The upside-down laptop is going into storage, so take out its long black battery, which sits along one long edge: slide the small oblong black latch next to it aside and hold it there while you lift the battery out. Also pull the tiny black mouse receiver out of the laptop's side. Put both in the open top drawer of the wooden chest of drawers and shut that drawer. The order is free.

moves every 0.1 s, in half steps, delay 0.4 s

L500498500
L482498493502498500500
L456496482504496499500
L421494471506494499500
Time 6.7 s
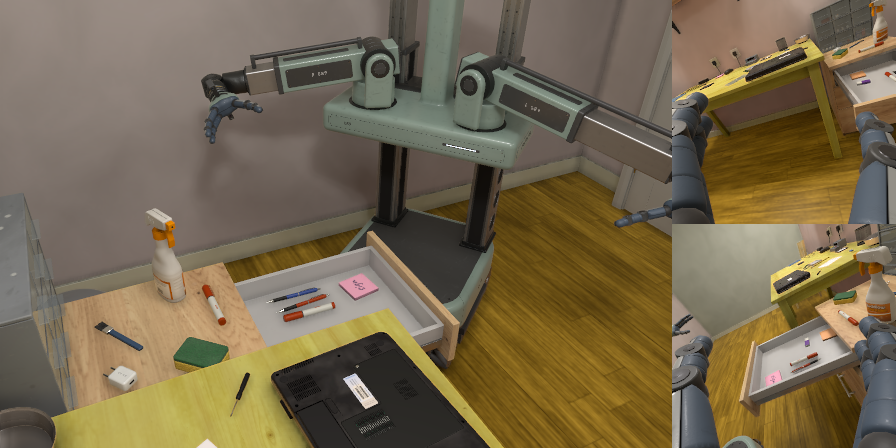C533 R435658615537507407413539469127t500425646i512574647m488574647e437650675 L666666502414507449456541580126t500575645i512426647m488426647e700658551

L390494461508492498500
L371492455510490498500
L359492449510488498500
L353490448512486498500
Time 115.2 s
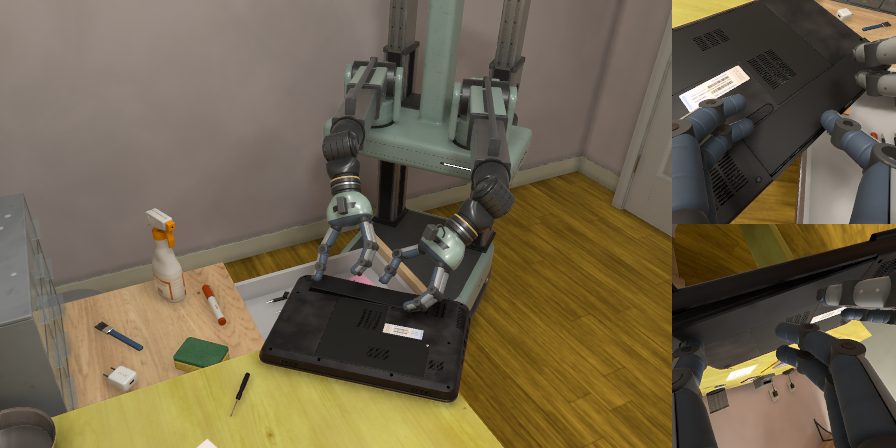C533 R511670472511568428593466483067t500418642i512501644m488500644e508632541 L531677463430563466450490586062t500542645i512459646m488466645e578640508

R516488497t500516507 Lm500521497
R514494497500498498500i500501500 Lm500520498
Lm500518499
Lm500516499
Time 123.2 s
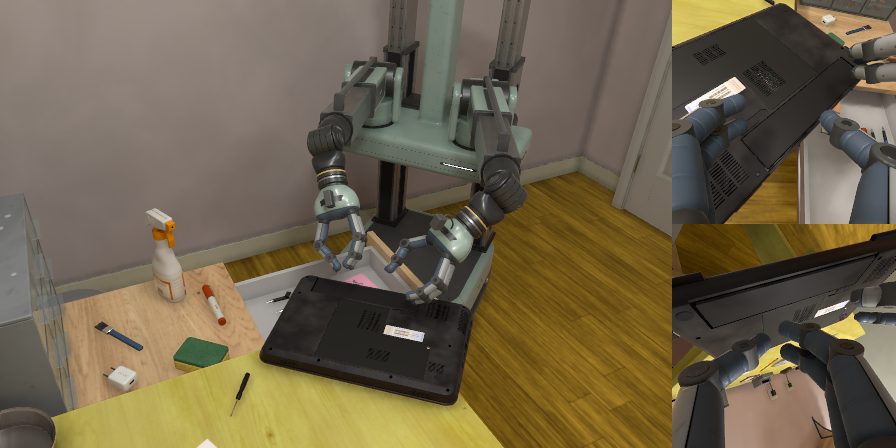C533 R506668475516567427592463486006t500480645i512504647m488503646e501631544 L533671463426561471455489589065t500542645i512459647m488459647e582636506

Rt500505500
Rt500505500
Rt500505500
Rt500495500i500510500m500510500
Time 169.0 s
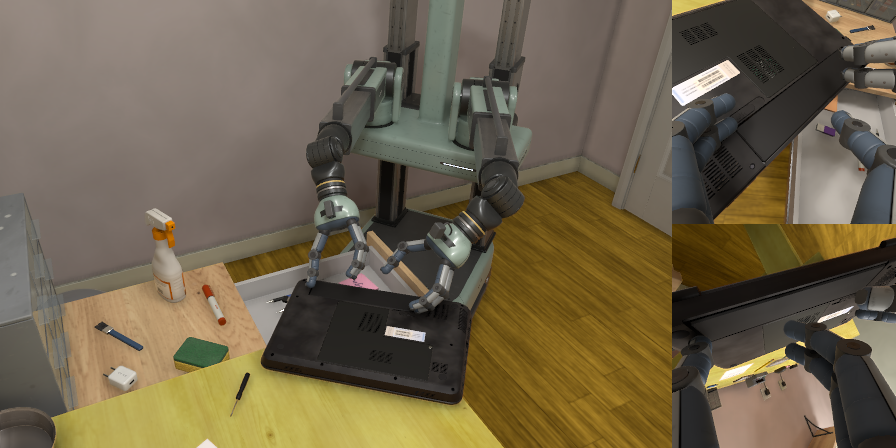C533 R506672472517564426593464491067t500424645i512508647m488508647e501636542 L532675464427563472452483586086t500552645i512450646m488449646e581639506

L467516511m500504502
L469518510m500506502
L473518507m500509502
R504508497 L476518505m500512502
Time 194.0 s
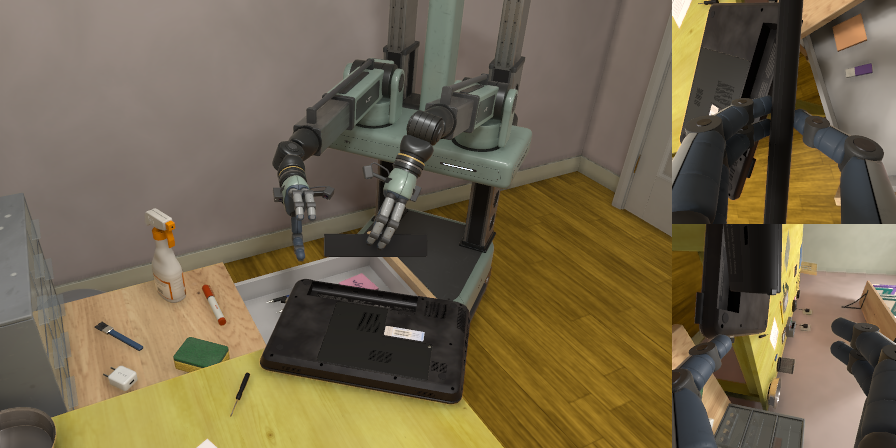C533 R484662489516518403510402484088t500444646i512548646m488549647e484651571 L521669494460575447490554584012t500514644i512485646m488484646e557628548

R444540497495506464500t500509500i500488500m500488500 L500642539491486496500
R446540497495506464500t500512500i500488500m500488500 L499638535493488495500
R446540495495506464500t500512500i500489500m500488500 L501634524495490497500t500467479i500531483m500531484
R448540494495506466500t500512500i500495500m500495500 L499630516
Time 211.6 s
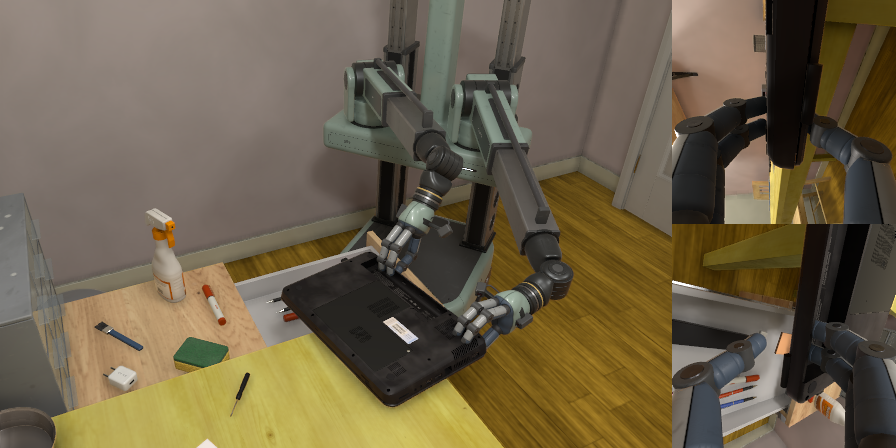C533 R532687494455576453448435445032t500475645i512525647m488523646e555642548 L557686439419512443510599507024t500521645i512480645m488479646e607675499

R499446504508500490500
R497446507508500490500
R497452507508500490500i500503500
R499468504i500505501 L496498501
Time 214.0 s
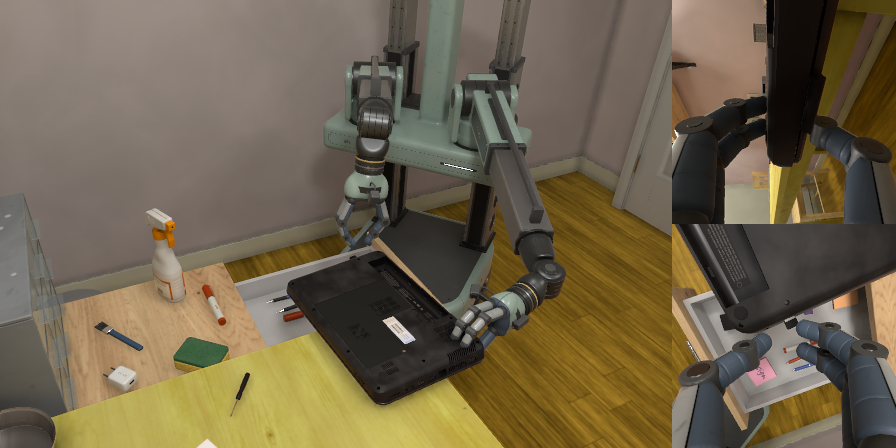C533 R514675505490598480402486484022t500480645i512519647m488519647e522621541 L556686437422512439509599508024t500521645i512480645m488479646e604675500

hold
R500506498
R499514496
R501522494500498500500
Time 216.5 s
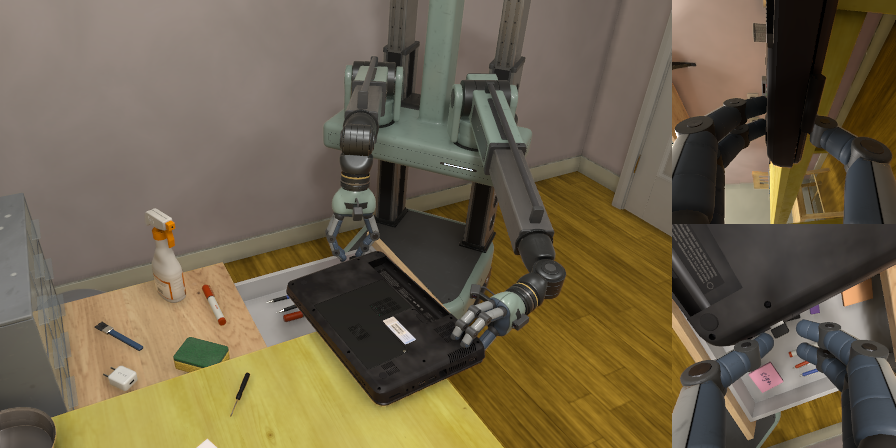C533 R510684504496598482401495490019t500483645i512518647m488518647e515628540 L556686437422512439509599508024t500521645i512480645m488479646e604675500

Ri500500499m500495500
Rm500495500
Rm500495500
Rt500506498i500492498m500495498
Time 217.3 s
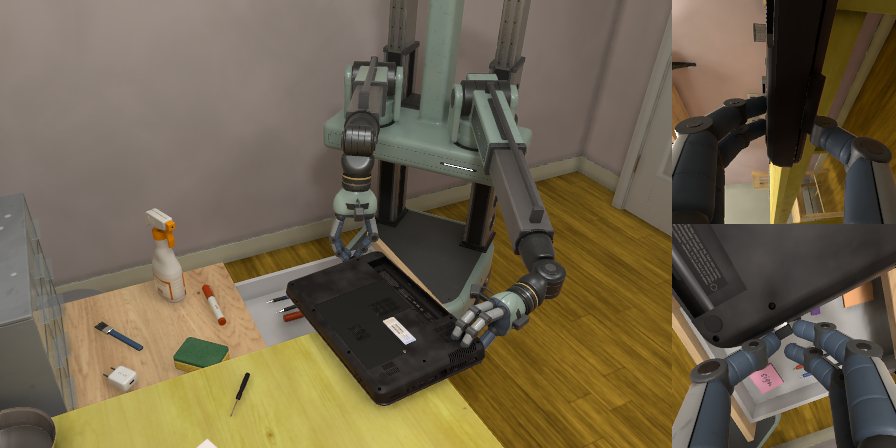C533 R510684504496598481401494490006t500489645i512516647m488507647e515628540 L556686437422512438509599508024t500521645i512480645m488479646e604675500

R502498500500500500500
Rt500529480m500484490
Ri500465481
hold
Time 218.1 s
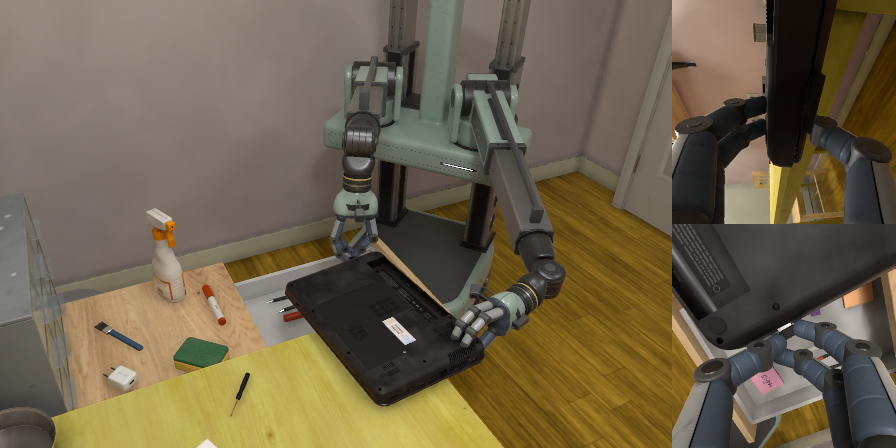C533 R510685503496598481401494490000t500494643i512516647m488496641e516628540 L556686437422512439509599508024t500521645i512480645m488480646e604675500

R491498516
R489498518
R489498518 L500498500
R490498520 Li500525492
R489496518t500526483i500466481m500486491
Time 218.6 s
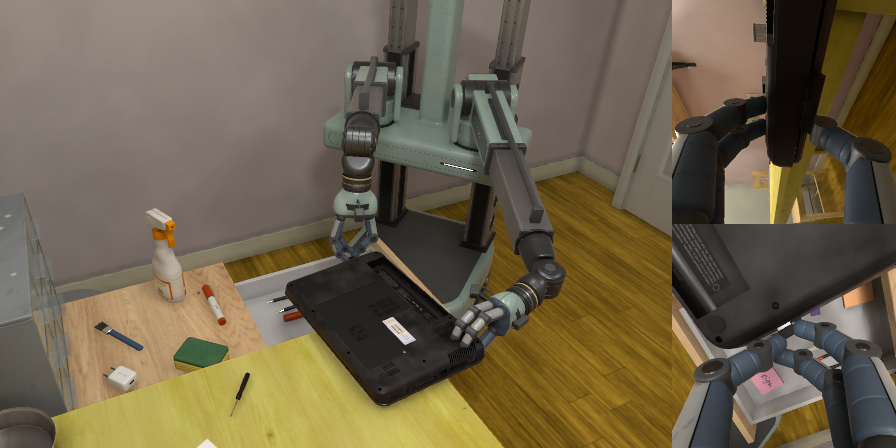C533 R510685504496598481401494490000t500494643i512516647m488496641e515628540 L556686437422512439509599508024t500521645i512480645m488480646e604675500

R491498514t500522487i500470484m500490494
R493498507t500516492i500474488m500494497
Rt500511495i500479491m500498499
Rt500511495m500498499
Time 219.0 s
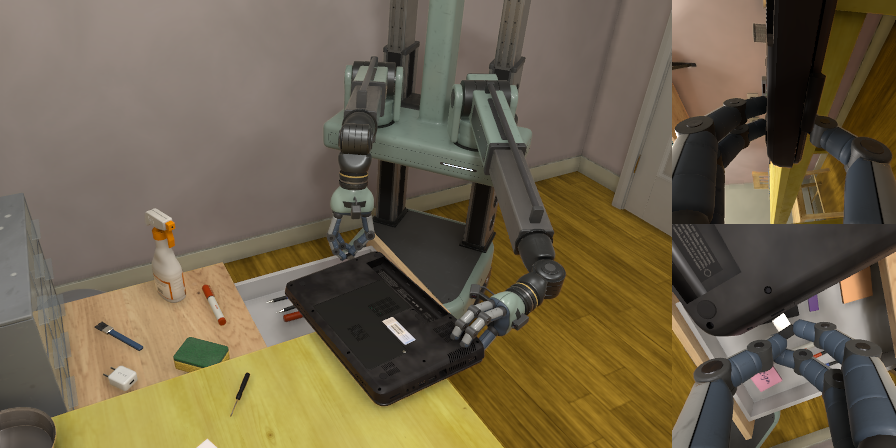C533 R509685507496598481401494490000t500494643i512516647m488496641e514629543 L556686437422512439509599508024t500521645i512480645m488480646e604675500

Ri500480491
hold
R506502509502498502500
R519508523507494505500
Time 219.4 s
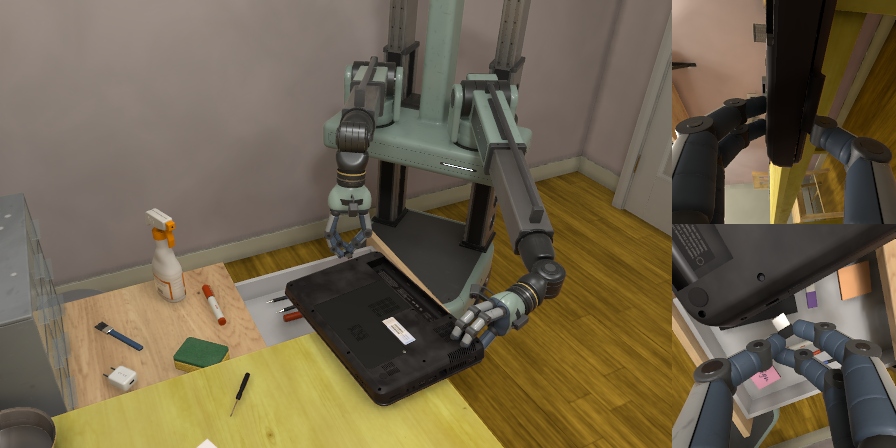C533 R508685509496598481401494490000t500493644i512515647m488497642e513629545 L556686437422512439509599508024t500521645i512480645m488479646e604675500

R535518542512488508500
R548528558514484509500
R557538568519480513500
R557548570522476516500
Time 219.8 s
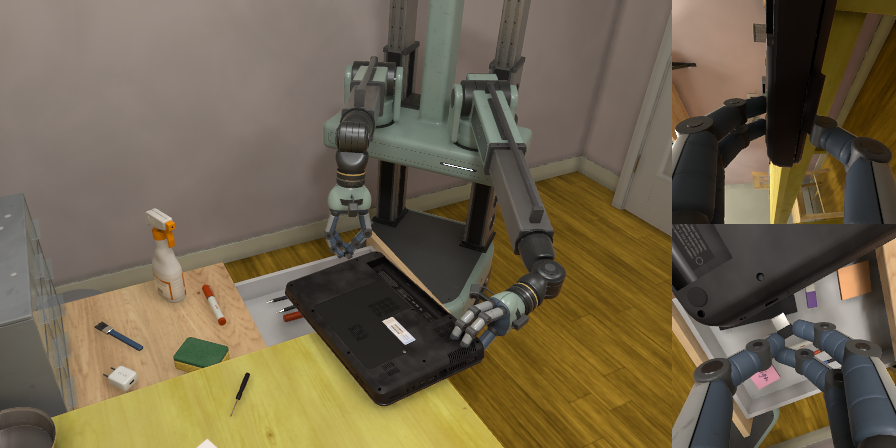C533 R508685509496598481401494490000t500492644i512515647m488498642e513629545 L556686437422512439509599508024t500521645i512480645m488479646e604675500

R554562565526470517500
R546578554531464520500
R537596544535460524500
R531608533538458527500
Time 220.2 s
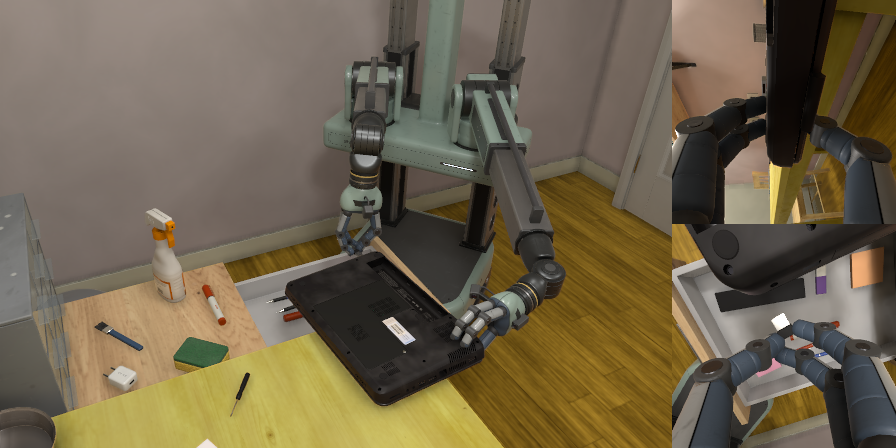C533 R514689517492599488402490482000t500492644i512515647m488498642e521632549 L556686437422512439509599508024t500521645i512480645m488479646e604675500

R526616525538458527500
R520622520535460524500
R515622515528468519500
R511622512521476514500
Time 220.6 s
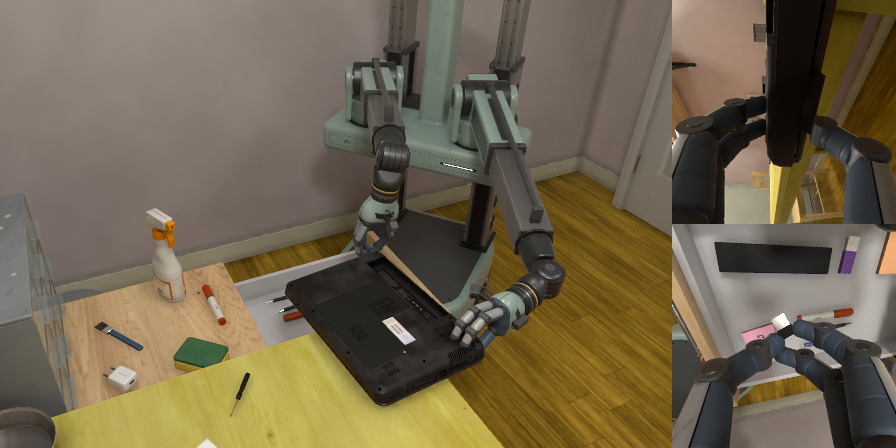C533 R521699526484599499408485465000t500492644i512515647m488498642e533643551 L556686437422512439509599508024t500521645i512480645m488479646e604675500

R505614507512486510500
R503604505507492505500
R500586502
R500566502
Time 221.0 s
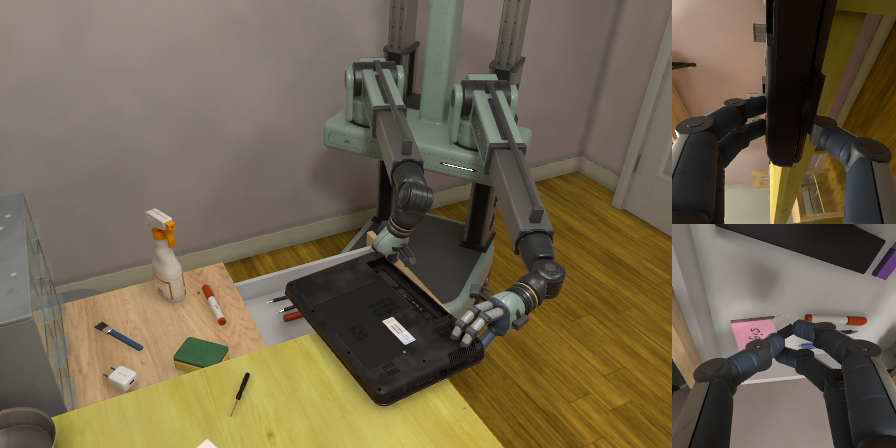C533 R525721530467593515423482439000t500492644i512515647m488498642e543662546 L556686437422512439509599508024t500521645i512480645m488479646e604675500

R500546500
R500532500
R500520500
hold
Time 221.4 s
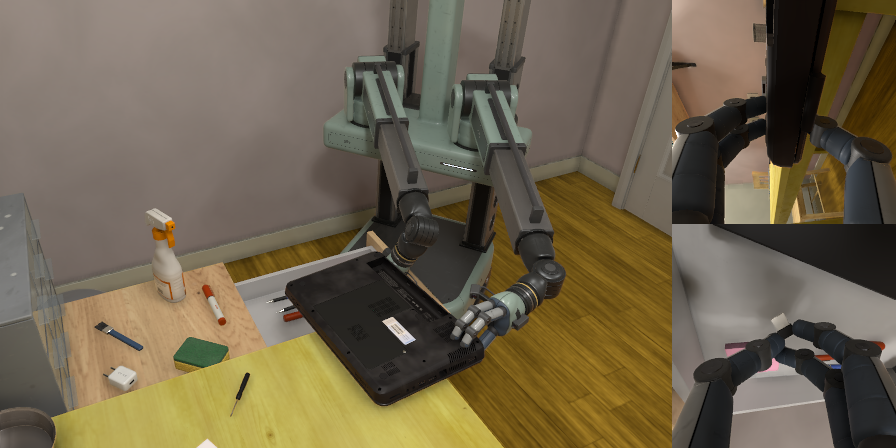C533 R526738531461590518428483433000t500492644i512515647m488498642e547678545 L556686437422512439509599508024t500521645i512480645m488479646e604675500

hold
hold
Rt500509496i500484494
Rt500503499i500494499m500499500
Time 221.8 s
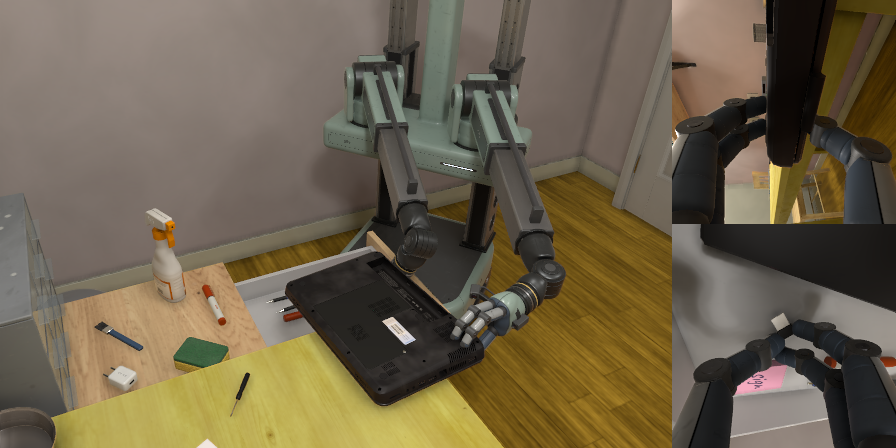C533 R526745531462590518428483433000t500492644i512515647m488498642e547684545 L556686437422512439509599508024t500521645i512480645m488479646e604675500

Rt500499500i500501500m500501500
Rt500497500i500503500m500503500
Rt500496500i500505500m500506500
Rt500489500i500510499m500518502
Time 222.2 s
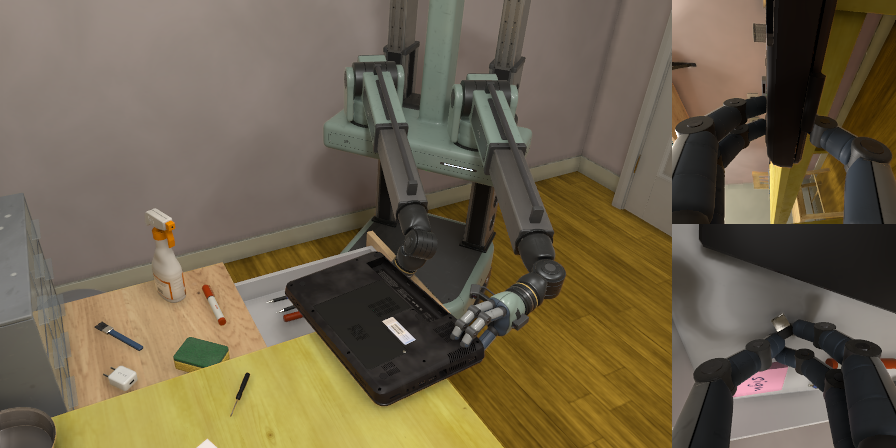C533 R526745531462591518428483433000t500492644i512515647m488498642e547684545 L556686437422512439509599508024t500521645i512480645m488479646e604675500

Ri500511499m500518503
Rt500490501i500506500m500516504
Rt500492501i500498500
Rt500492502m500505502
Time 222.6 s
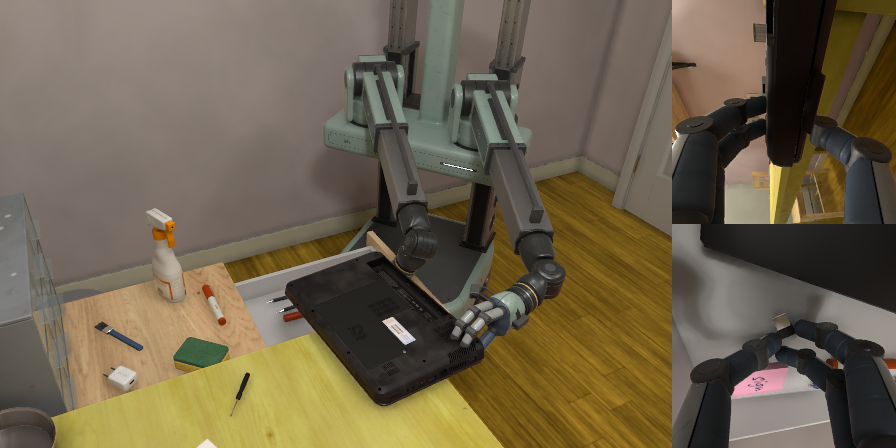C533 R526745531462591518428483433003t500489645i512517647m488500642e547684545 L556686437422512439509599508024t500521645i512480645m488479646e604675500

Ri500495500
Rt500493502
Rm500501500
R500500502t500494502 Lt500462477i500525492m500534481
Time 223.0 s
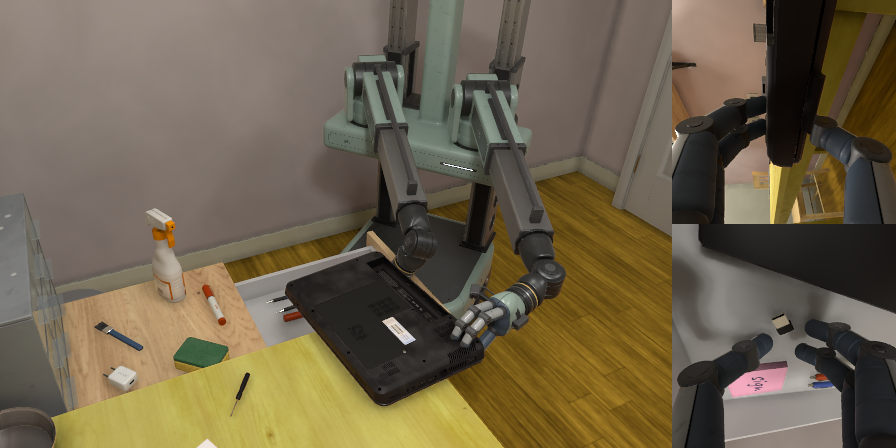C533 R526745531462591518428483433024t500481644i512526647m488517646e547684545 L556686437422512439509599508024t500521645i512480645m488480646e604675500

R500496502
R500488502
R500478502498500500500t500495502
R502460502492496502500t500499501
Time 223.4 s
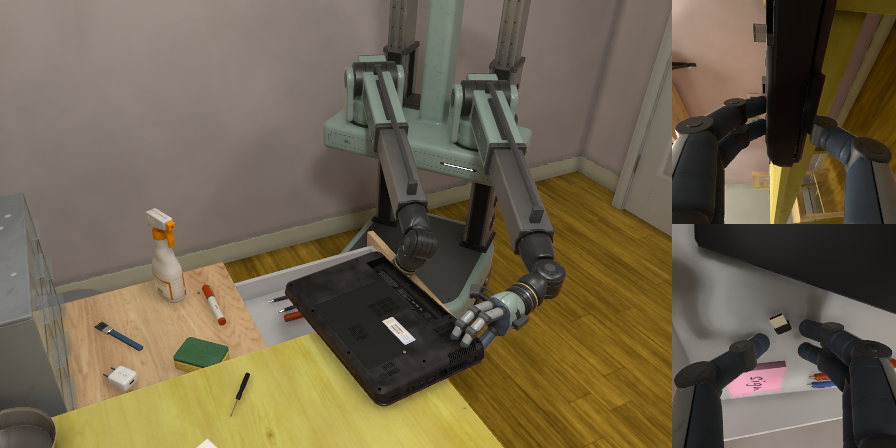C533 R526745531462591518428483433026t500478645i512521647m488520647e547684544 L556686437422512439509599508024t500521645i512480645m488479646e604675500

R504442501486492503500t500503500
R509426502477484507500t500505499
R513416502467478509500
R515408503455472511500
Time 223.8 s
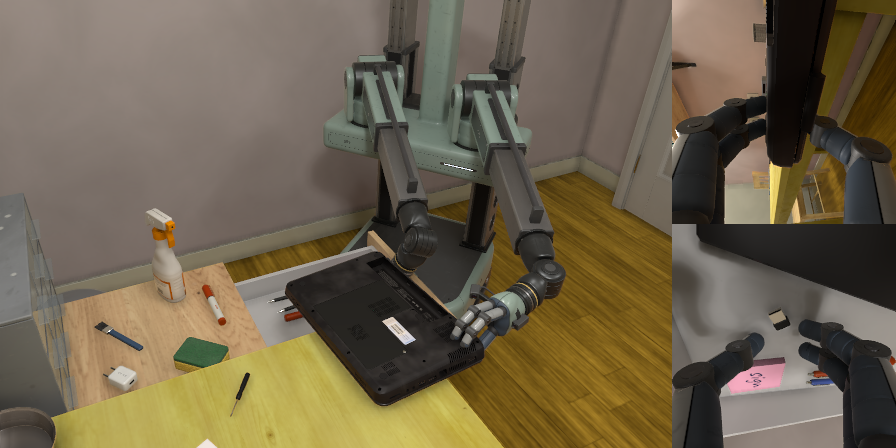C533 R526743531462591518428483433031t500473647i512521647m488521647e547683545 L556686437422512439509599508024t500521645i512480646m488480646e604675500

R519404502447466513500
R522402498446464515500
R524402487446464515500
R531404469448466515500
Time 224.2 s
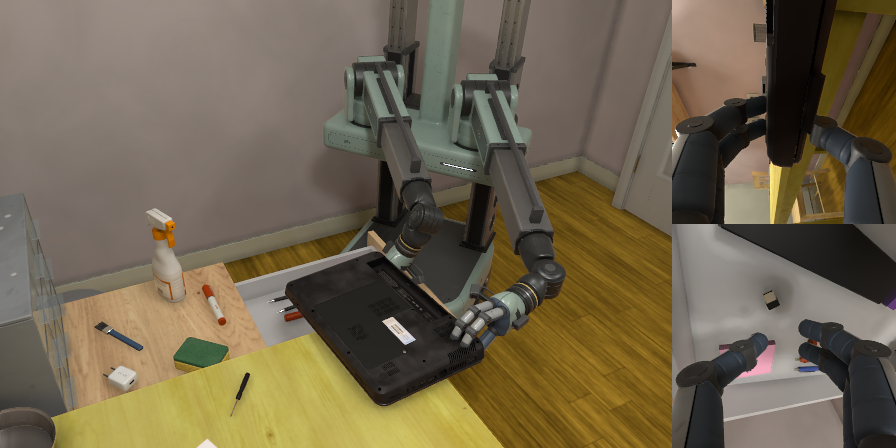C533 R528732531458591502435471430027t500477646i512521647m488521647e549674553 L556686437422512439509599508024t500521645i512480646m488480646e604675500

R536404454449468512500
R542408434453470511500
R545408422457472511500
R546414413461474510500
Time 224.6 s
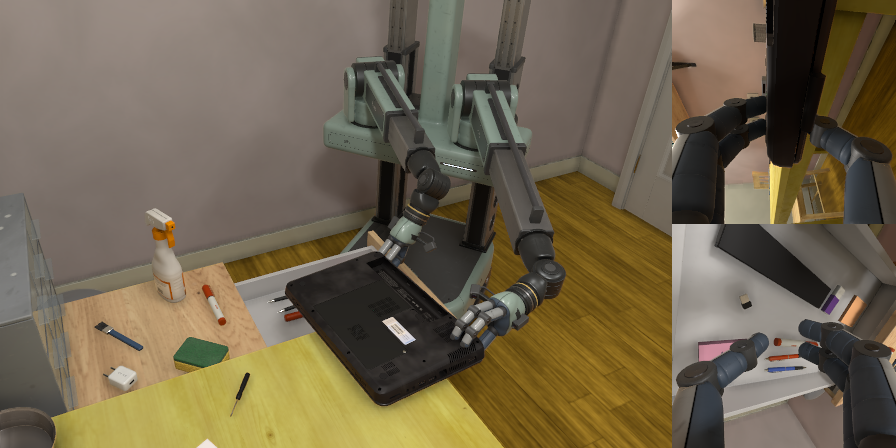C533 R531716529454582467452445432027t500477646i512521647m488521647e554664572 L556686437422512439509599508024t500521645i512480646m488480646e604675500

R540422414465476509500
R525434422471480508500
R509450435476486505500
R494468450484490503500
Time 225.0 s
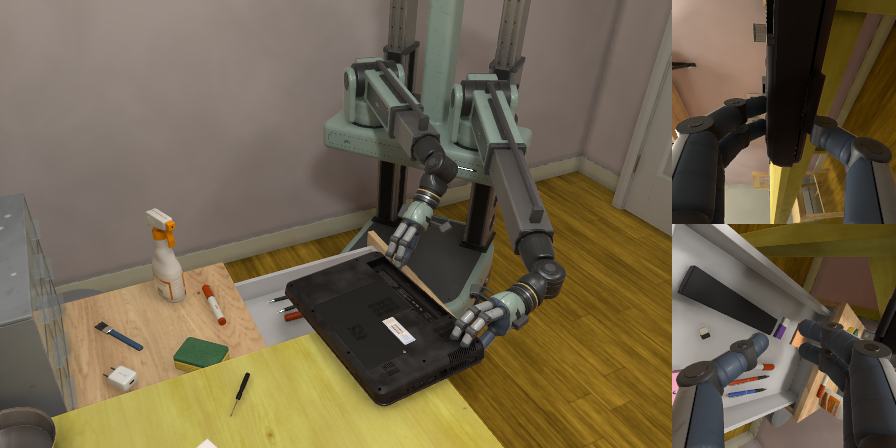C533 R538701518457567440467426441027t500478646i512521647m488521647e557659579 L556686437422512439509599508024t500521645i512480646m488480646e604675500

R483482465
R484492479
hold
hold
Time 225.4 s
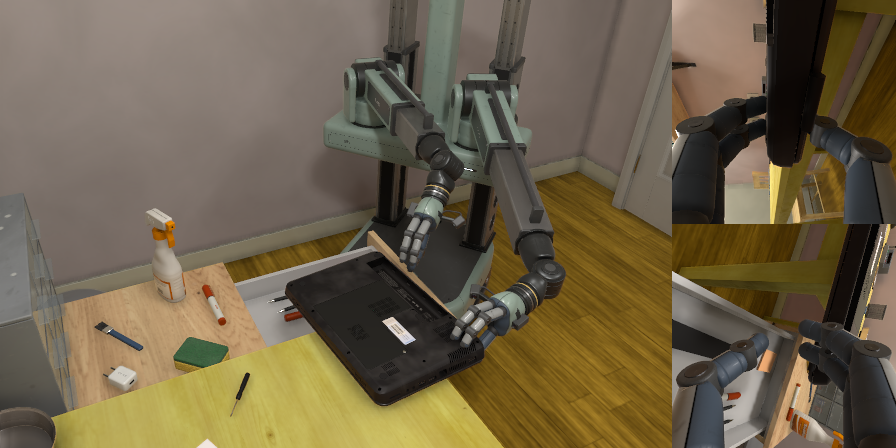C533 R542690505462555426475417451027t500478646i512521647m488521647e560656575 L556686437422512439509599508024t500521645i512480646m488480646e604675500

R498498500
hold
hold
R493500497
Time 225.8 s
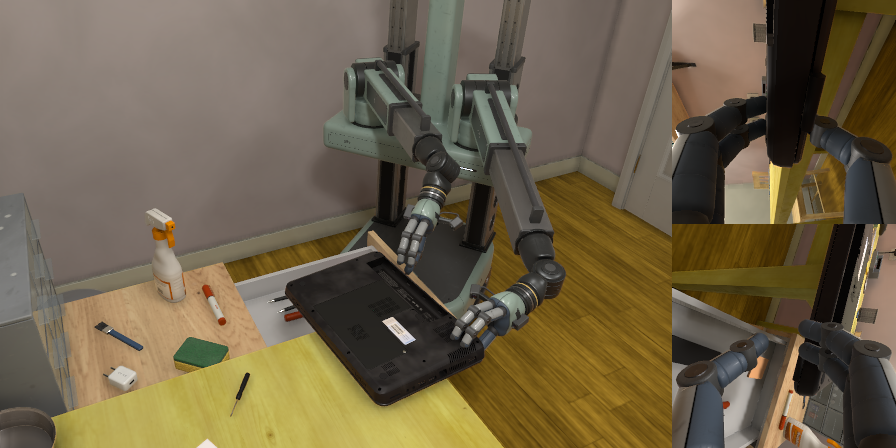C533 R540689501463553424477415452027t500478646i512521647m488521647e557656572 L556686437422512439509599508024t500521645i512480646m488480646e604675500

R484502493 L500498502
R471502489500498500500 L502498508
R461502489500496500500 L505498515500500498500
R449500492502494500500 L507498527500502498500
R440500494502490500500 L511498536502506498500
R432498495502488498500 L513498544502506500500
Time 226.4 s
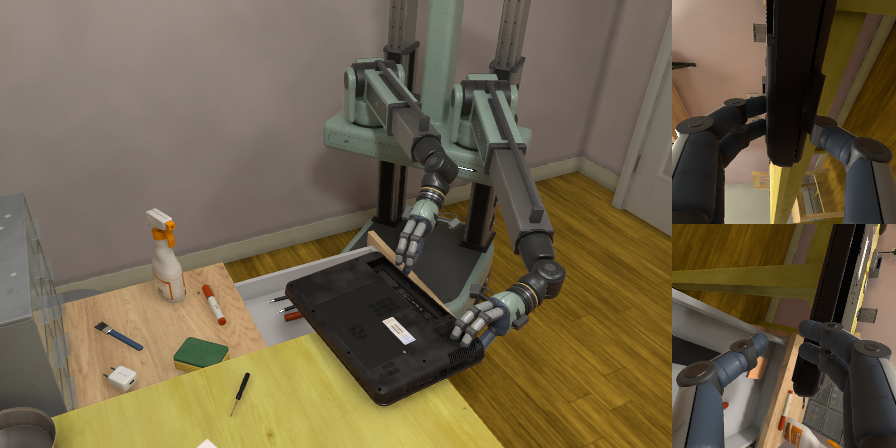C533 R539689501463553424477415452027t500478646i512521647m488521647e557656572 L556686437422512439509599508024t500521645i512480646m488480646e604675500

R427498494502488498500 L516498548502508500500
R427496494502486498500m500503501 L516498550502508500500
R425498493504486499500m500504501 L516498550502510498500
R426498488502484500500 L510498551500510498500
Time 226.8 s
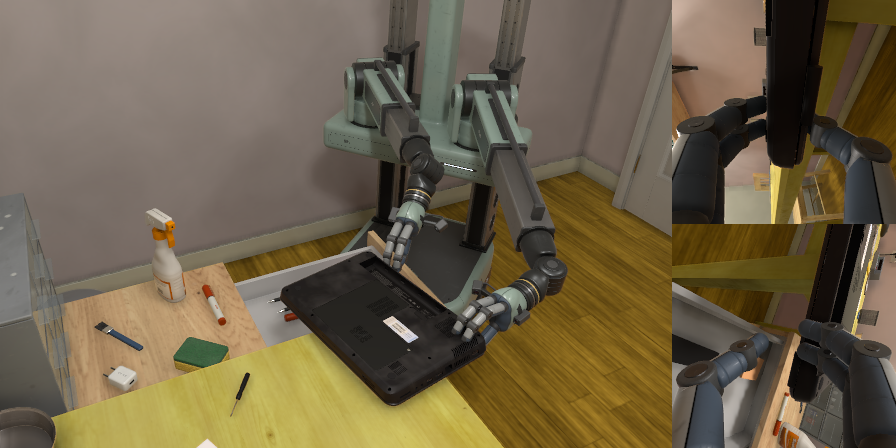C533 R532690499465554423478416451026t500478646i512521647m488519646e550656571 L558686441421512440509599507024t500521645i512479646m488480646e606675502

R427498482500482500500m500505502 L506498552500510498500
R430498477498478500500m500506502 L498498553500510498500i500527489m500532484
R431498471498476500500 L495498554502512498500
R433498469498474500500m500506502 L493498555502512498500
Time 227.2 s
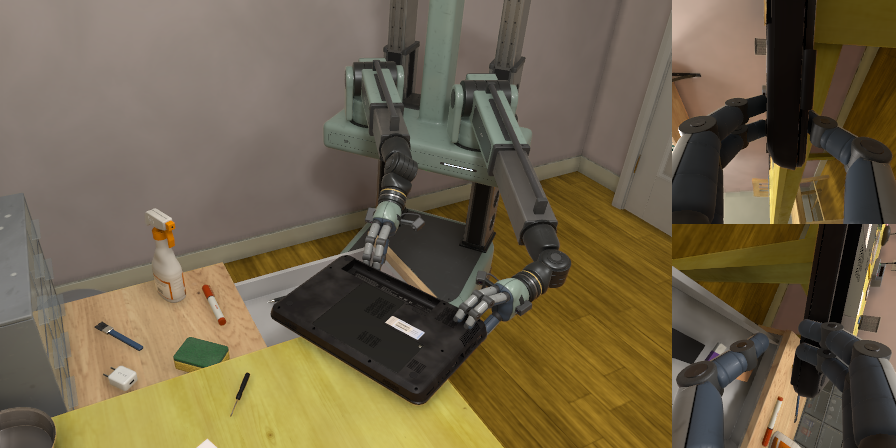C533 R520690498472555421482417448025t500478646i512521647m488518646e537655571 L560686450419512443509599507024t500521645i512479647m488480644e609675508

R434498466496474501500m500507502 L490498553502512498500
R441498469496476499500 L489498549502510498500
R450496473496480499500m500507502 L492498540502510498500i500527488m500531486
R466496482m500507502 L495498527
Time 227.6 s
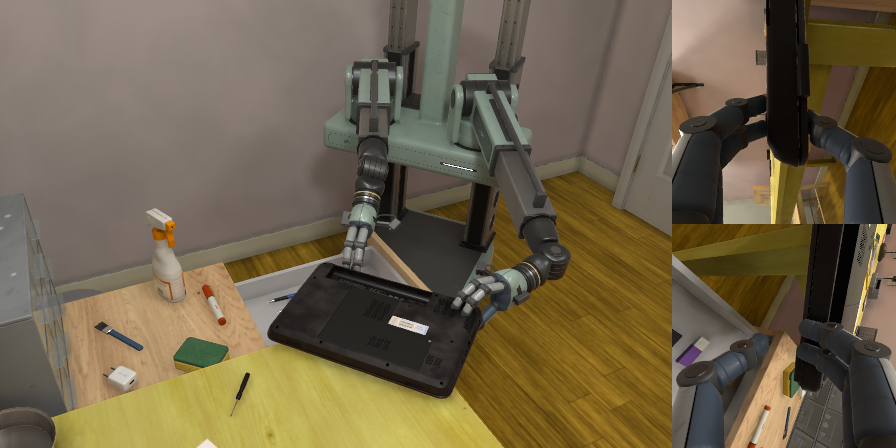C533 R509690495482555418488416446026t500478646i512521647m488519646e524655570 L560686458416511447510599506024t500521645i512479648m488480643e611675514

R482496489498494500500m500507501
L499498506
hold
Li500528488m500530487
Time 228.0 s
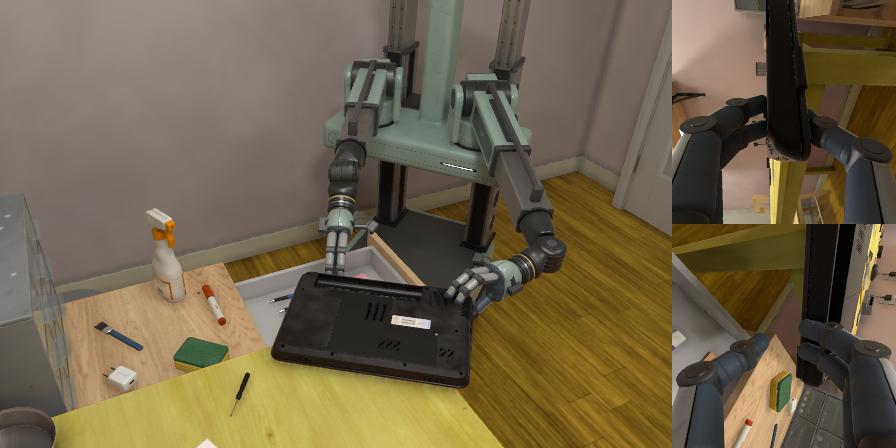C533 R500690490492553416495415447026t500478646i512521647m488520647e511656566 L559686465414512451510599506024t500521645i512479648m488480643e611674520

hold
R497498495498498500500 L497498507
R491500485496494501500 L491498514502500500500
R483502475492490500500 L483498526
R476502464490486500500 L475498536502498498500
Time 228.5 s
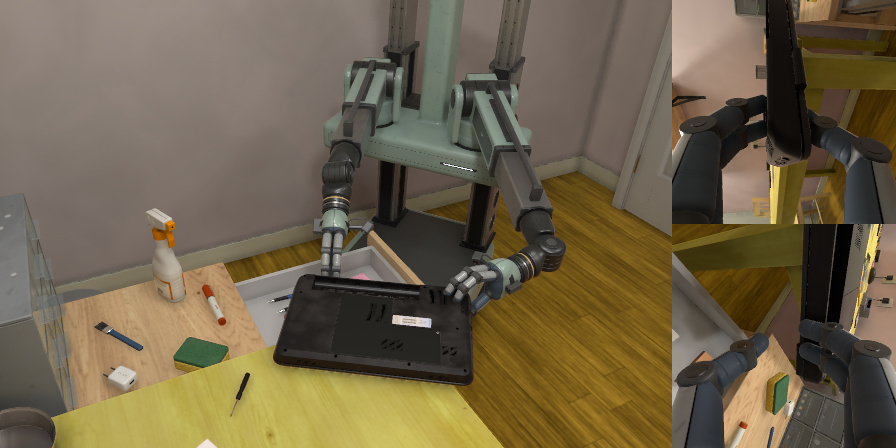C533 R499690489493553415496415447027t500478646i512521647m488522647e508656565 L558686467413512452510599506024t500521645i512479648m488480643e611674521

R471502457487482498500m500505502 L468498543500498498500t500461477i500528487m500529488
R468500451485480499500 L462498546500498498500
R468500451484482499500 L463498548502498498500
R473500455484484499500m500504501 L462498546502498498500
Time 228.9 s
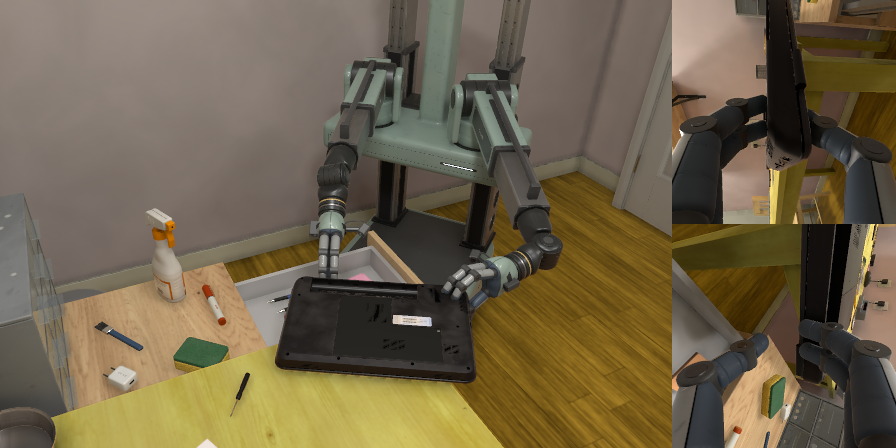C533 R497690487496551414498414450027t500478646i512521647m488522646e506657564 L557686469414512450510599506024t500521645i512479648m488480643e610674523

R479502457484488499500i500501500m500503501 L460498545502496500500
R488502460484490499500 L459498539502496500500
R496502462482494500500m500501501 L456498535502494500500i500529486m500529489
R501502463482496500500i500504501 L455498531502494498500
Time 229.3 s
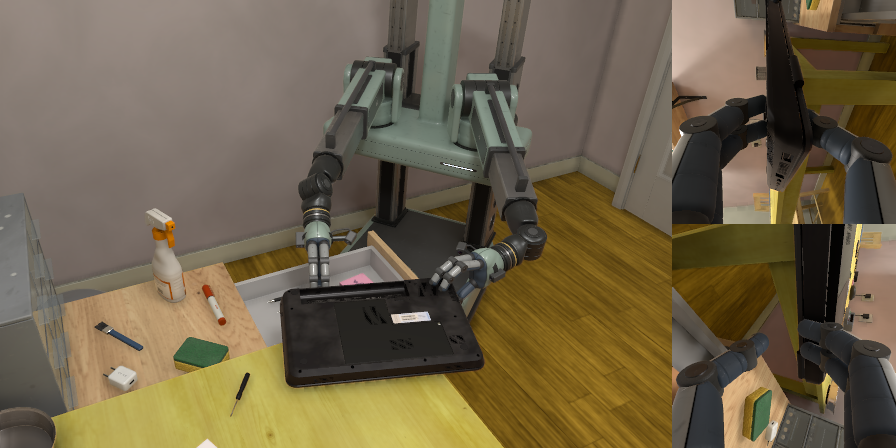C533 R492690479505544410502410456027t500478646i512520646m488523647e497661559 L552686476415512448510599506024t500521645i512479648m488480643e605674531

R504502467483498497500m500498499 L453498530500494498500
R504500469483498497500i500506502m500497498 L453498530500494498500
R507500474485498499500m500497499 L453498528502494498500
R510500478487500498500i500507503 L452498524502494500500m500528490
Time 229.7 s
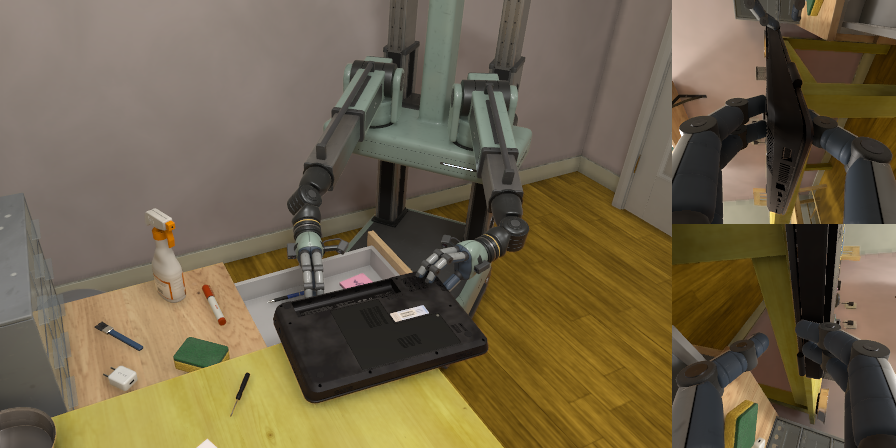C533 R490690473510535407504406466027t500478646i512518645m488525648e491666554 L546686481418512444509599507024t500521645i512479648m488480643e599674539

R513500483490500500500i500507503m500499500 L451498520502494500500
R513500485492500500500i500508503 L450498516500494500500
R514498487494500499500 L450498514500494498500i500530485
R510500490494500499500 L449498512500496498500
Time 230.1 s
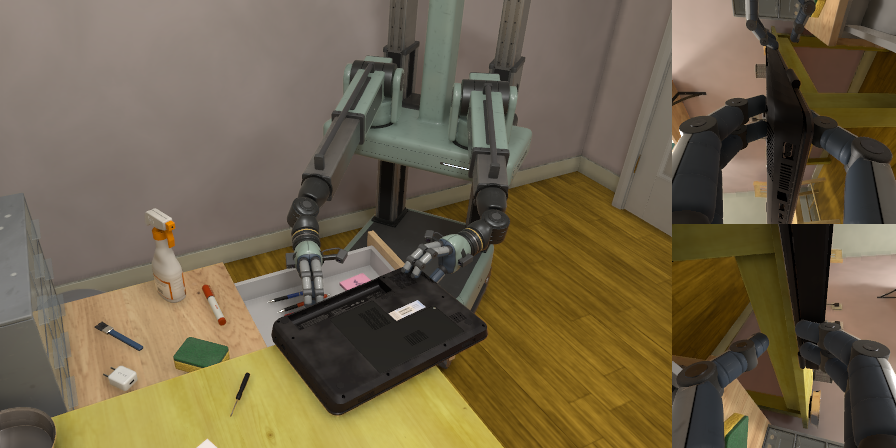C533 R490691468511526404503403474026t500478646i512518645m488522647e491671551 L539686485421512440509599507024t500521645i512479648m488480643e592674545

R505500493494498499500 L451498512500496500500
R494500499 L455498511500498500500
R485498505i500503500 L465498511i500532484m500528491
R479498508i500502500
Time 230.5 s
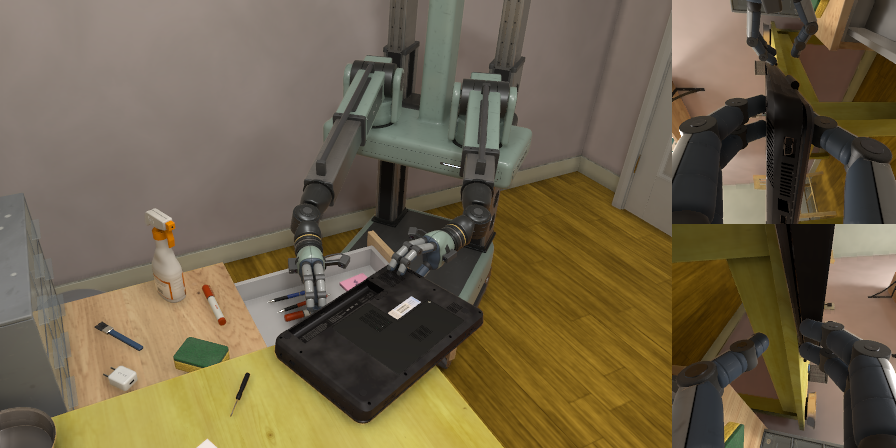C533 R491691466511522403503402478028t500478646i512522647m488521647e492674549 L533686487424512436509599508025t500521645i512479648m488480643e585673550

R479498508i500500499 L487498505
Ri500497499
Ri500496499
hold
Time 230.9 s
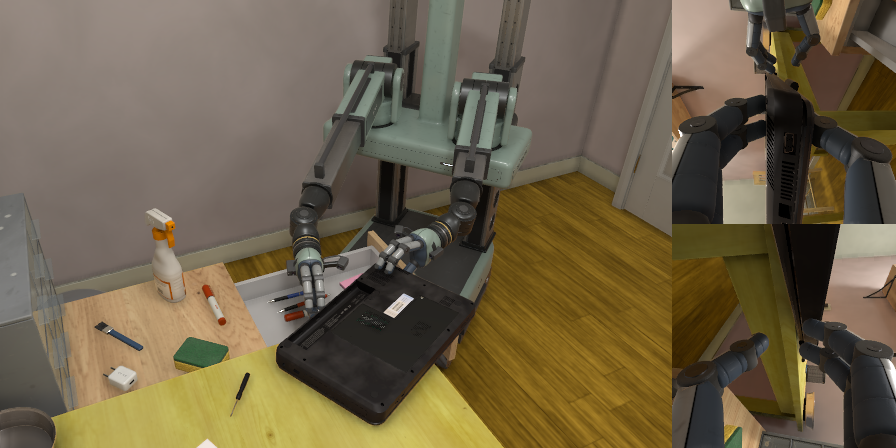C533 R491691465512519403502402481029t500478646i512525648m488521647e491675549 L527686489427512433509599509025t500521645i512478648m488480644e579673553

hold
R507496525504502499500 L496498503t500479491i500518493m500515496
R518496549510504500500 L498498502t500501500i500501500m500501500
R530494578518506500500 L500498502t500502500i500498500m500498500
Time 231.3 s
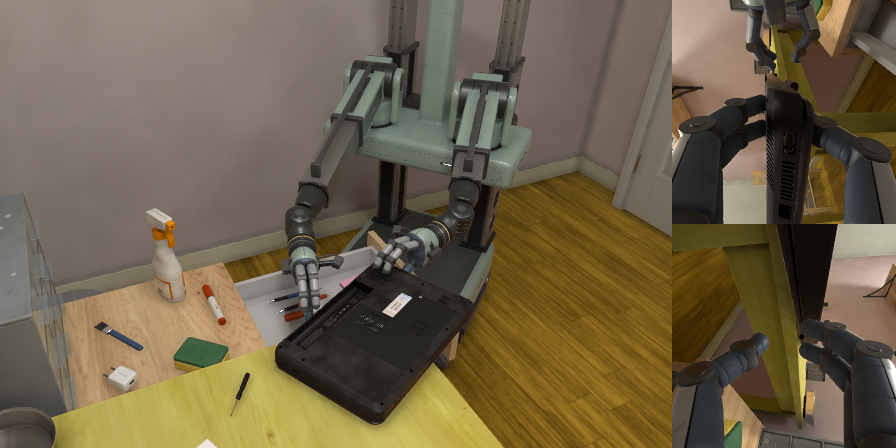C533 R488691466512519403502402481028t500478646i512523647m488521647e488675549 L526686489427512433509599509025t500521645i512478648m488480644e578673553

R536494597523508502500 L502498500t500504500i500496500m500496500
R540492608525508503500 L505498497t500508500i500489499m500491501
R541492614527508503500 L511498494500504500500t500510500i500490498m500489501
R545492613527508503500 L527496480500510500500t500506500i500494498m500493501
